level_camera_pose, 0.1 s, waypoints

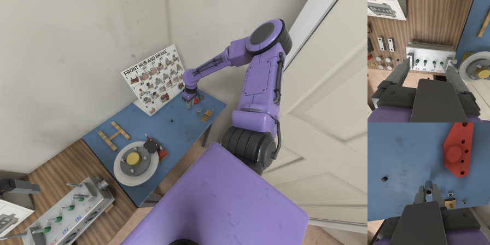R 38 594 531, 0 100 0, 66 0 75, 20. L -485 416 1, 0 100 0, 70 0 72, 94. Base. Head -46 56. Camera 660, 0 83 55, 100 0 0
R510649383500600500566500575020 L379604250500600500570500572094 B500500500 E500500

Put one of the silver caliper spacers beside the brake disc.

R492639365500600499572501570000 E501500
